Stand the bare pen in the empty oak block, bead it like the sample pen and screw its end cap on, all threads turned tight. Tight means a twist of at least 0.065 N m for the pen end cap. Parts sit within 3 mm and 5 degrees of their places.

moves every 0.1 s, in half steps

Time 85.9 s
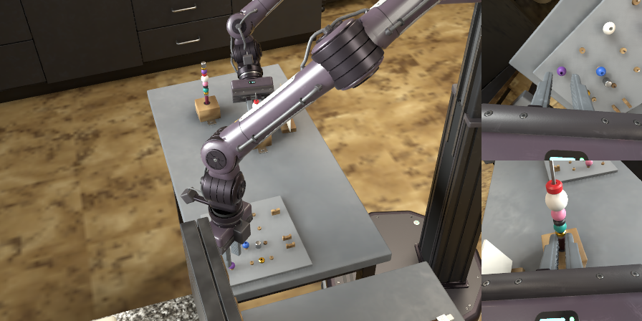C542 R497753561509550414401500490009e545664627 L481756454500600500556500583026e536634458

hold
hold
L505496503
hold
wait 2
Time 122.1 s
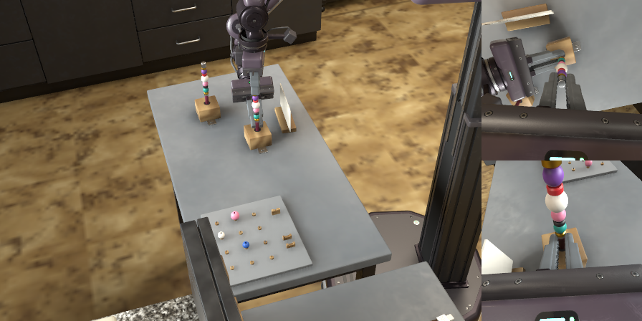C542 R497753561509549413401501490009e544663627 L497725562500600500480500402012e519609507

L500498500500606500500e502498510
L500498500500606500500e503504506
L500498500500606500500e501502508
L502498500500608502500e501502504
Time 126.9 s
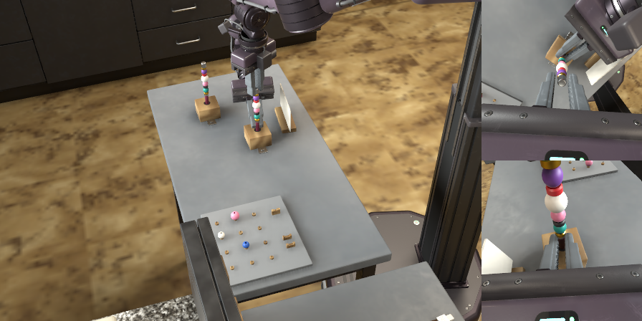C542 R497753561509550414401500490009e544663627 L497725562500600500568500574019e522631497

hold
L502500498500500500481
hold
hold
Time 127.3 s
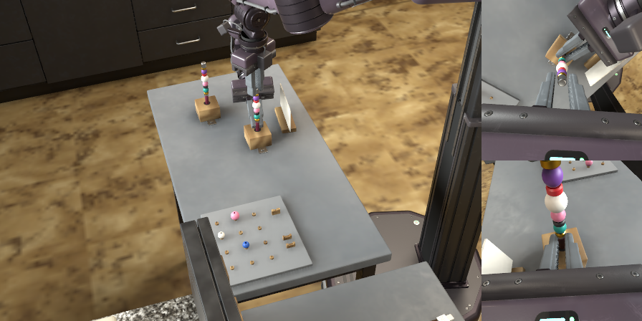C542 R497753561509550414401500490009e544663627 L497725562500600500567500575019e522631497

hold
hold
hold
L502498500500506500500
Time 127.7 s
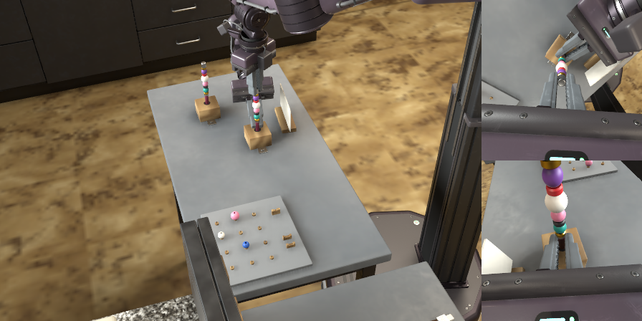C542 R497753561509550414401500490009e544663627 L497725562500600500567500575011e522631497

L502498500500542500500
L502498498500582500500
L502498498500602500500e491468510
L502498498500606500500
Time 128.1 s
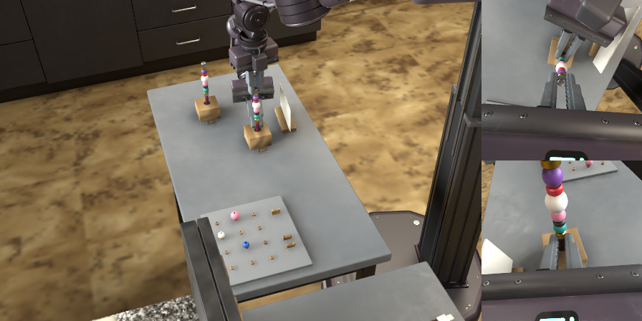C542 R497753561509550414401500490009e544664627 L497725562500600500595500530011e521627499

L502498498500606502500
L502498498500606502500
L502498500500606500500e495466519
L502498500500604500500
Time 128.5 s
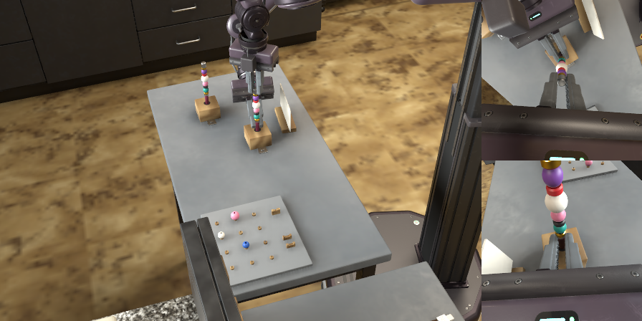C542 R497753561509550414401500490009e544664627 L497725562500600500587500451011e519620501

L502498498500606502500
L502498498500606502500
L502498498500606500500e498466527
L502498498500606500500
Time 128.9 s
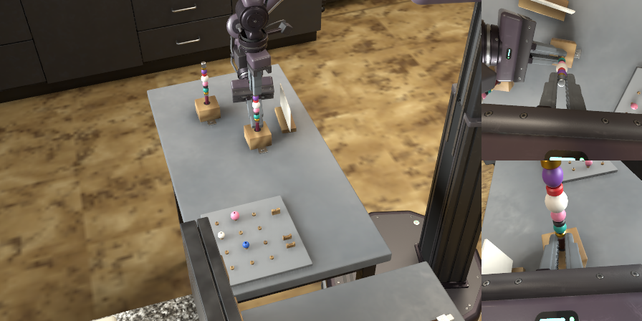C542 R497753561509550414401501490009e544663627 L497725562501600500524500403011e519612505

L502498498500606502500
L502498498500606502500e501480518
L502498498500606502500e501496506
L502498498500606502500e500504502
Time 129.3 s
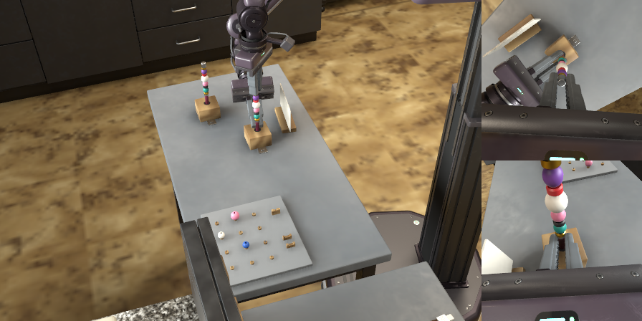C542 R497753561509550414401500490009e544664627 L497725562500600500445500416011e519608508

L502498498500606500500e501500506
L502498498498606500500e501504508
L502498500500606502500e500504502
L502498500500606500500e501504504
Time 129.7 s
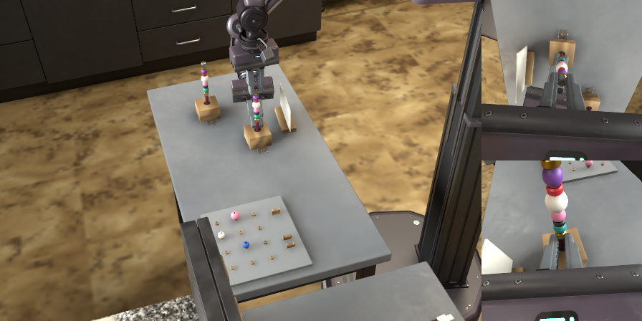C542 R497753561509550414401500490009e544663627 L497725562500600500402500483011e519608508

L502498498500606500500e501502504
L502498500500606500500e499504504
L502498500500606500500e499500506
L502498500500606500500
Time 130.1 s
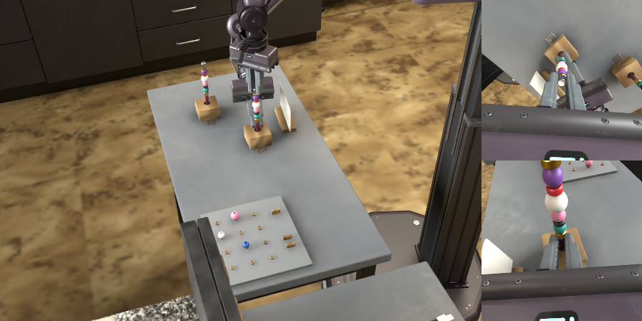C542 R497753561509549414401500490009e544664627 L497726562500600500420500560011e519607509

L502498498500606500500
L504498497500602500500
L504498497500566500500
L502498500500524500500
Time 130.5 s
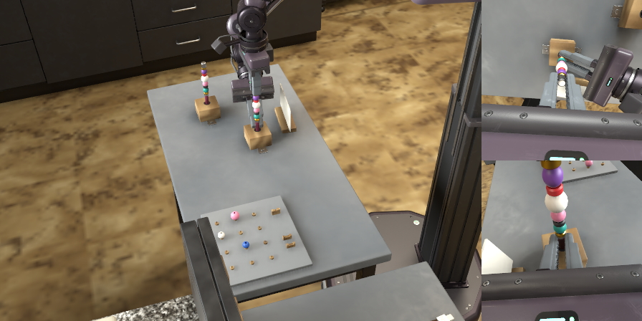C542 R497753561509550414401500490009e545664627 L497726562500600500477500597011e520602514

L502498498
hold
hold
hold
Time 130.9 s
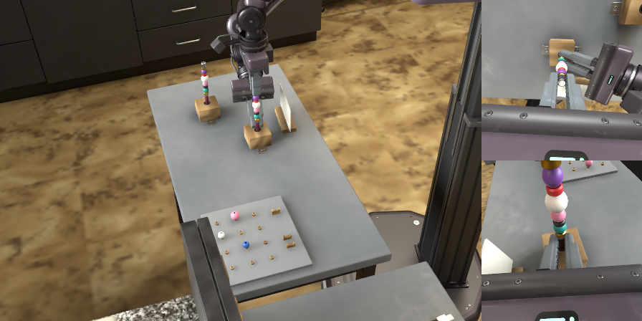C542 R497753561509550414401500490009e544664627 L497726562500600500478500598011e520601514

L502498498500500502510
L502498498500500502508
hold
hold
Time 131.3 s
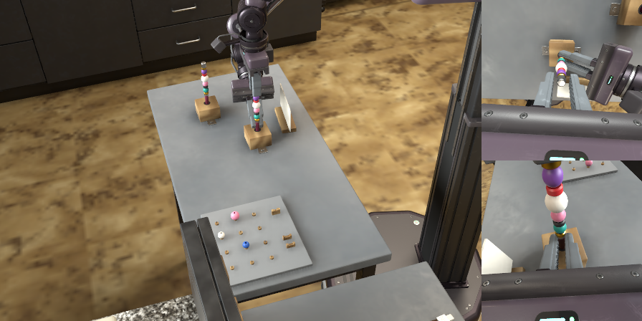C542 R497753561509550414401500490009e545664627 L497725562500600500478500598021e520601514

hold
hold
L504498497500478500500
L504498499500436500500
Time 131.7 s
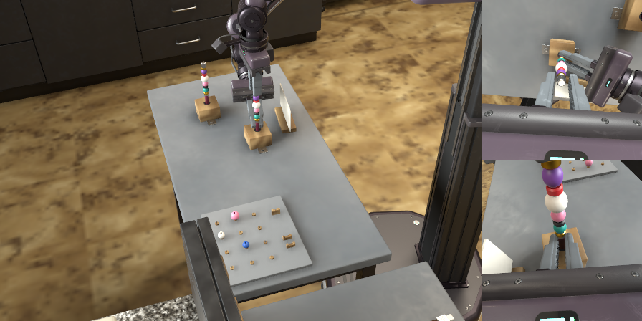C542 R497753561509550414401500490009e545664627 L497725562500600500465500594019e520602513

L504500497500406500500
L502500498500398500500
L502498498502396500500
L504498497502396500500
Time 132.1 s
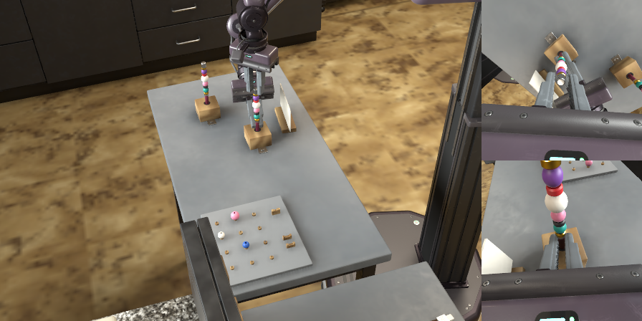C542 R497753561509550414401500490009e545664627 L497725562500600500409500541019e519609507

L504500497500396500500
L502500498500396500500
L502498498500396500500
L502498498500396500500
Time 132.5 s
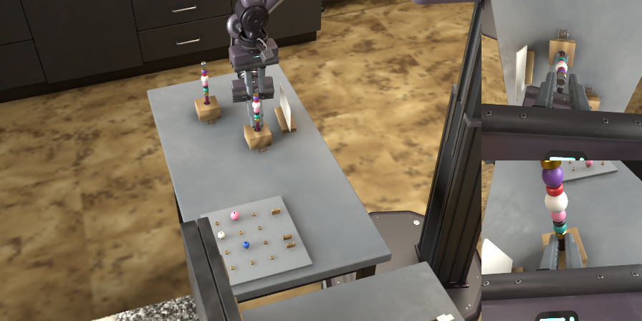C542 R497753561509550414401500490009e545664627 L497725562500600500407500463019e519617502

L504500499500396500500
L504500499500394500500
L502498498500396500500
L502498498500396500500
